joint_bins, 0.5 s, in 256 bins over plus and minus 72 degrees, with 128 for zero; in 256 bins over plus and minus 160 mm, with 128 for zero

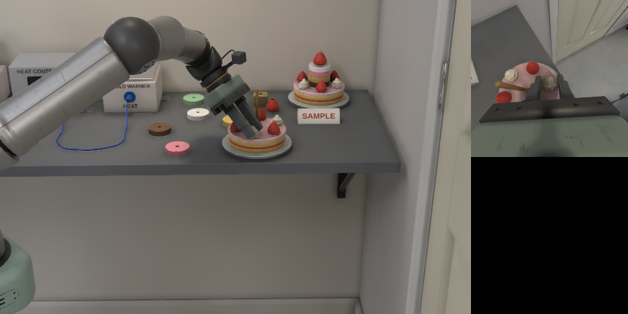R joints 25 58 56 79 92 -84 116, 701 -72 64, 22 -61 -76, -94 -34 0, 32. Torso joints 411. Camera -397 -1152 733, 63 65 -43, 72 -70 -1

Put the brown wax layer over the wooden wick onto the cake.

134 118 138 143 128 136 116 73 128
